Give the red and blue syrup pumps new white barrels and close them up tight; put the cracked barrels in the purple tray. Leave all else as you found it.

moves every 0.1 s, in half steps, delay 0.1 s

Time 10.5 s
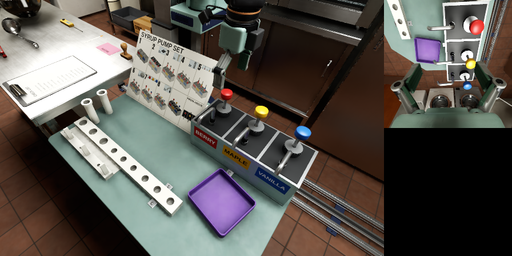C548 R523575358500600500565500576096e522524382

hold
B503500500
B511500500
B522500500
B533500500
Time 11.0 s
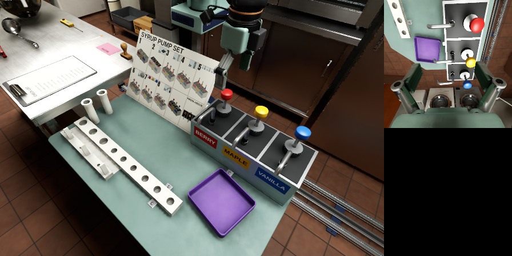C548 R528574354500600500565500576096e525524379

B543500500
B552500500
B559500500
B565500501
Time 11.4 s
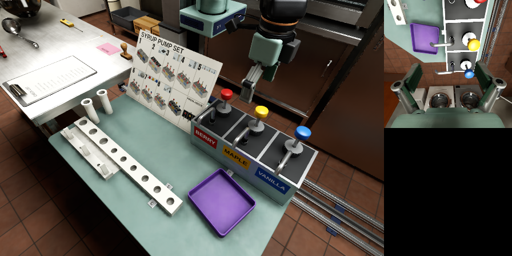C548 R542575342500600500565500576096e541524366

B568500501
B569500500
B569500500
B567500500
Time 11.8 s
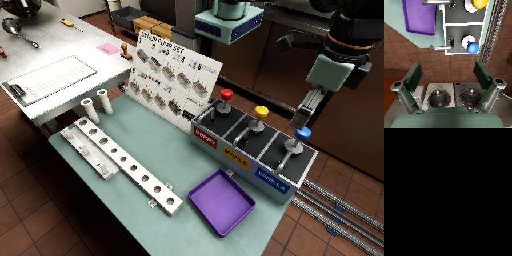C548 R564575323500600500565500576096e563524347

B563500500
B557500500
B549500500
B540500500
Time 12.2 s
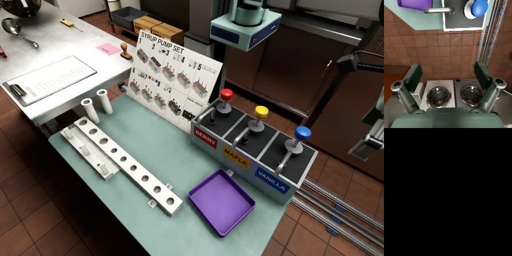C548 R585575306500600500565500576096e582524332

B530500500
B520500501
B509500500
hold
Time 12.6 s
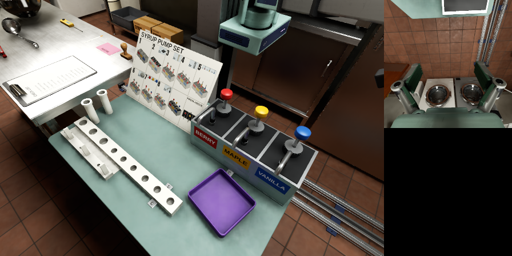C548 R591575301500600500564500576096e590524325

hold
hold
hold
hold
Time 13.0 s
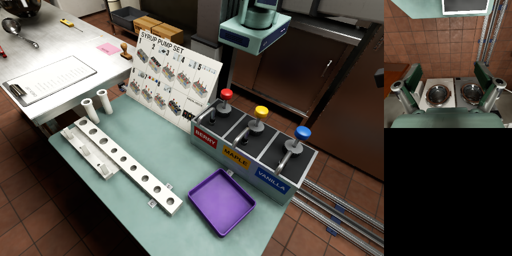C548 R590575301500600500565500576096e589524326

hold
R500496500
R500484500e500484500
R500466500e500466500
R500452500e500452500
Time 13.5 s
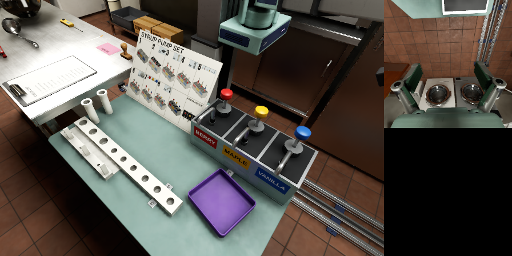C548 R590572301500600500565500576096e589521326

R500450500e500450500
R500460500e500460500
hold
hold
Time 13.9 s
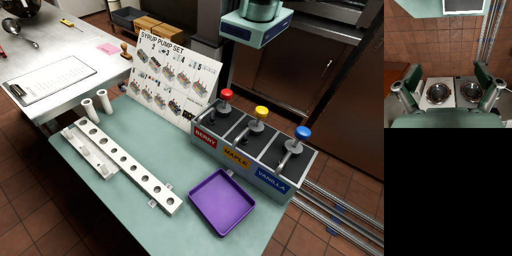C548 R590565301500600500565500576096e589514326

hold
R500500500500502500500
R499500506500514500500
R495504511500530500500
R493508521500556500500
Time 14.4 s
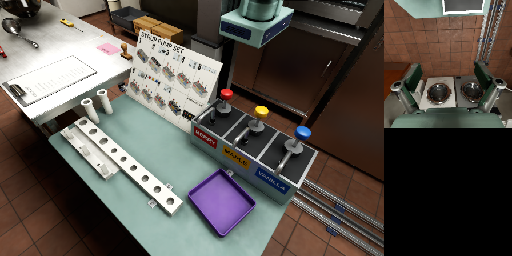C548 R590565302500600500570500572096e589514326

R488514530500580500500
R487516536500600500500
R486518540500608500500
R486518540500612500500
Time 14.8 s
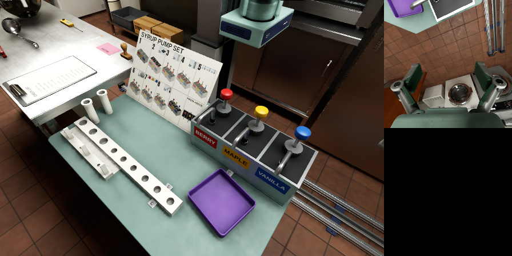C548 R588567307500600500593500536096e587517332

R486520540500612500500
R486520540500614500500
R484520539500614500500
R486520540500614500500
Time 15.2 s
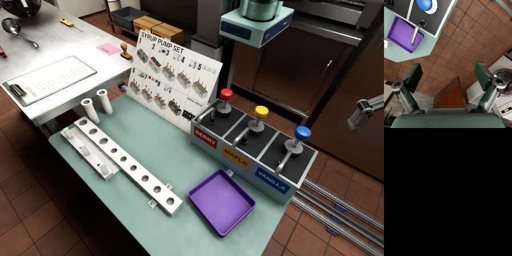C548 R586571313500600500596500471096e585520339

R486520540500612500500
R486522540500612500500
R486522540500612500500
R486522540500614500500
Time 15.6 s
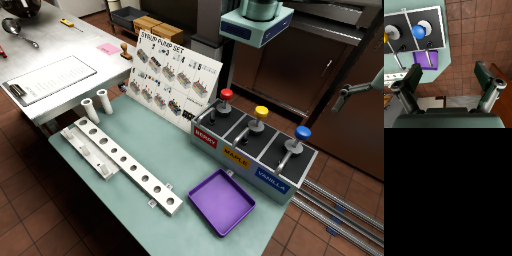C548 R583575321500600500552500414096e583523345

R486520540500614500500
R486520542500614500500
R486520542500612500500
R486520542500612500500
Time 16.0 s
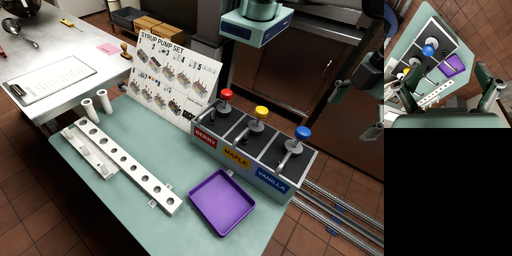C548 R581578327500600500496500400096e580526352

R486520540500612500500
R484520539500614500500
R486520540500612500500
R486524540500610500500
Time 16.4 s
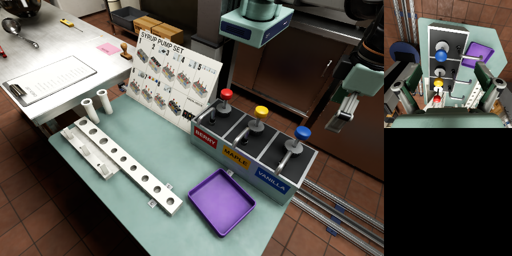C548 R578582335500600500430500429096e578530359

R487526538500604500500
R489528528500584500500
R493528519500558500500
R498520510500530500500
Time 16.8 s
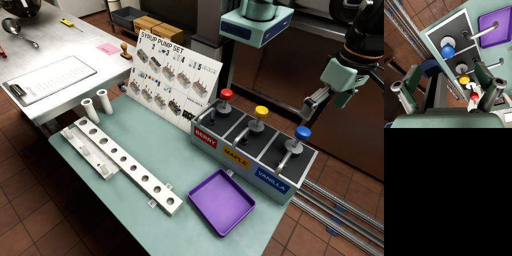C548 R576586340500600500404500473096e576534364

hold
R500502502500504500500
hold
hold
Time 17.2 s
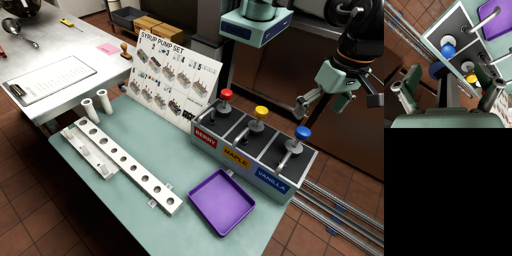C548 R576587340500600500402500478096e576535365

hold
R500514500500500500468
R500534500
R500566502
R498592501
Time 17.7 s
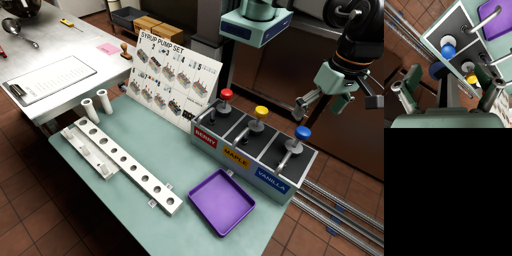C548 R576590340500600500402500479082e576539365

R498614501
R498618500
R500610500
R500594500
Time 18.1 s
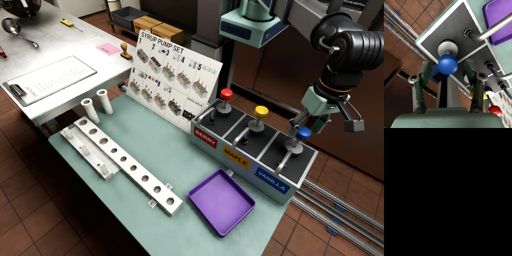C548 R575609341500600500402500479064e576555365

R500572502
R500550500
R500528500
hold
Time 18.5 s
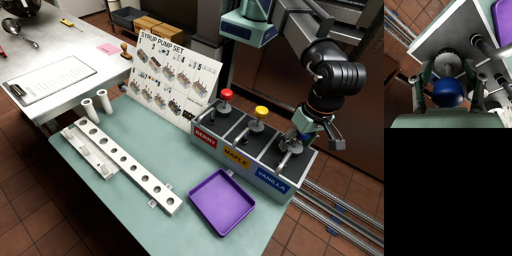C548 R575621341500600500402500479064e576564366

hold
hold
R500500500500500500476
hold
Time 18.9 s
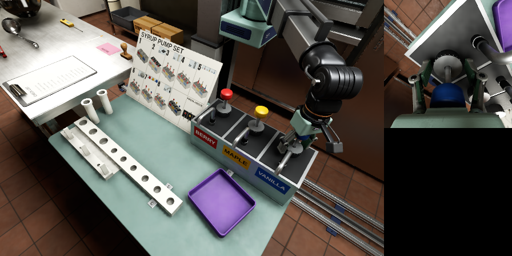C548 R575622341500600500402500479062e576565366

hold
hold
hold
hold
R502500500500474500500
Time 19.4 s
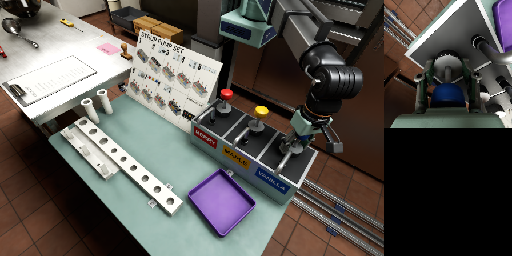C548 R575622341500600500402500479051e576565366

R502500500500446500500
R502498500500404500500
R502498500500374500500
R502498500500356500500
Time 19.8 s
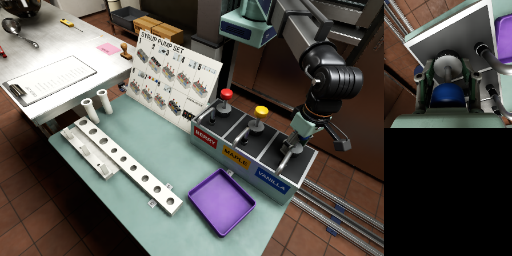C548 R575622341500600500421500439051e576565366

R500498500500348500500
R500498500500346500500
R500498500500346500500
R500498500500346500500
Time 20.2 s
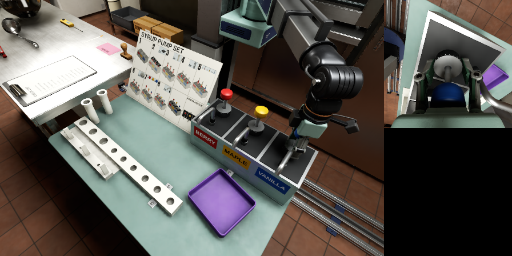C548 R575622341500600500497500400051e576564366

R500498500500346500500
R500498500500346500500
R500498500500346500500
R500498500500346500500
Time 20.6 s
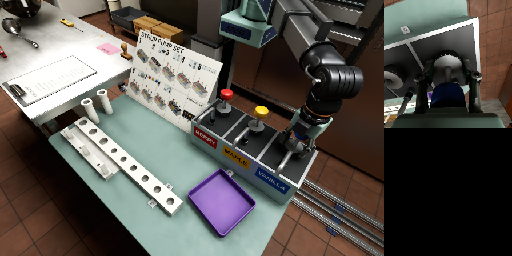C548 R576622341500600500576500435051e576564366

R500498500500346500500
R500498500500346500500
R500498500500346500500
R500498500500346500500
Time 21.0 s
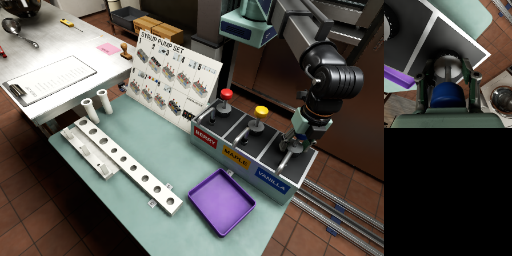C548 R576621341500600500598500518051e576564366

R500498500500346500500
R500498500500346500500
R500498500500346500500
R500498500500348500500
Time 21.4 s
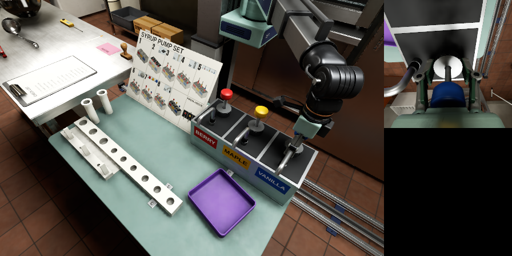C548 R576621341500600500547500588051e576564366

R500498500500348500500
R500498500500346500500
R500498500500346500500
R500498500500346500500
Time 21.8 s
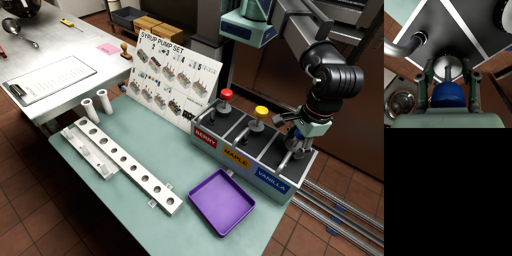C548 R576621341500600500462500592051e576564366

R500498500500350500500
R500498500500370500500
R500498500500398500500
R500500500500438500500
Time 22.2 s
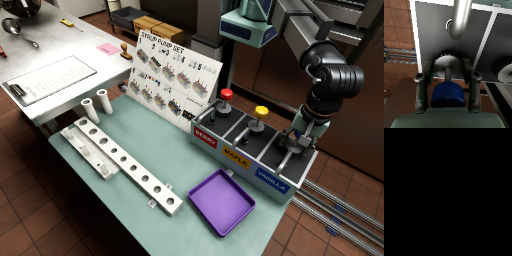C548 R576621341500600500406500534051e576564366

hold
hold
hold
hold
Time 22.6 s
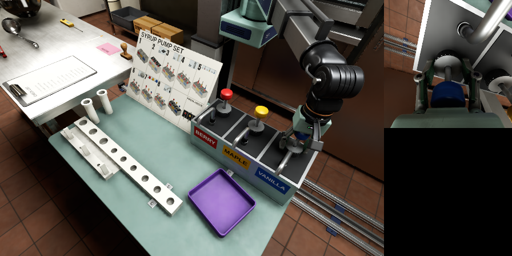C548 R576621341500600500404500527051e576564366

R500500500500524500510
R500500500500552500500
R500500500500594500500
R500498500500624500500
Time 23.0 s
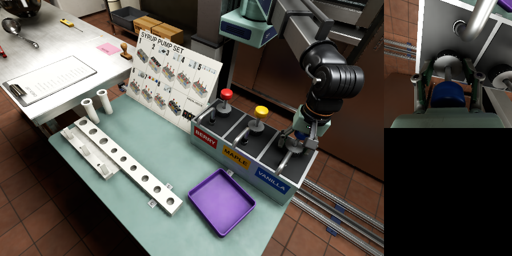C548 R576621341500600500418500557061e576564366

R500500500500644500500
R500500500500650500500
R500500500500652500500
R500500500500654500500
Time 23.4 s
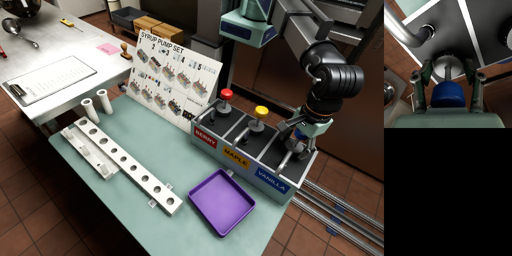C548 R576621341500600500480500598061e576564366

R500500500500654500500
R500500500500654500500
R500500500500654500500
R500500500500654500500
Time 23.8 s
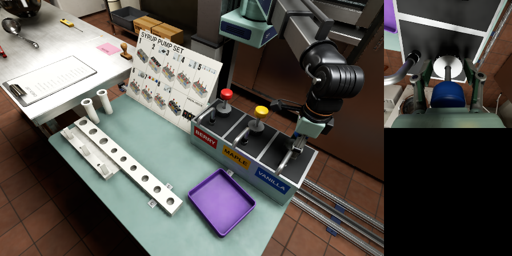C548 R576621341500600500564500577061e576564366

R500500500500654500500
R500500500500654500500
R500500500500654500500
R500500500500654500500
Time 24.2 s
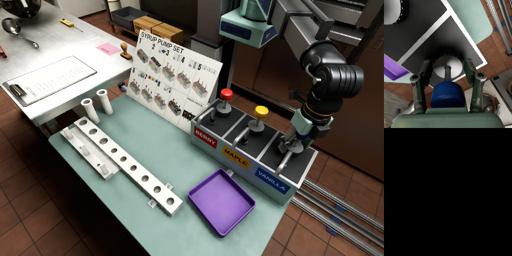C548 R576621341500600500600500499061e576564366

R500500500500652500500
R500500500500652500500
R500500500500654500500
R500500500500654500500
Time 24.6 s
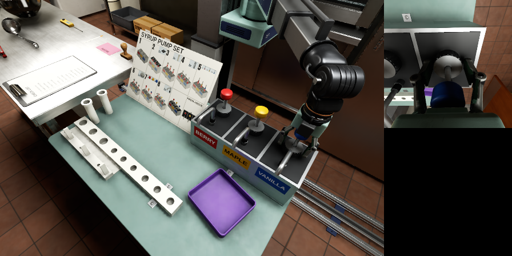C548 R576621341500600500553500415061e576564366

R500500500500654500500
R500500500500654500500
R500500500500654500500
R500500500500654500500
